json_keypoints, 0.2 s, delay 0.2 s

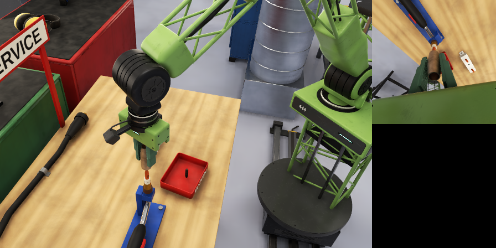R 943 30 231, 0 0 -100, 32 -95 0, 25. Camera 1187 523 841, -44 -61 -66, -83 56 4
{"arm": {"points": [943.2, 30.2, 351.4, 936.3, 51.5, 231.4, 950.3, 9.3, 231.3]}}

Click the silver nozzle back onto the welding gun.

{"arm": {"points": [943.2, 30.2, 332.3, 940.1, 39.9, 212.3, 946.5, 20.9, 212.3]}}
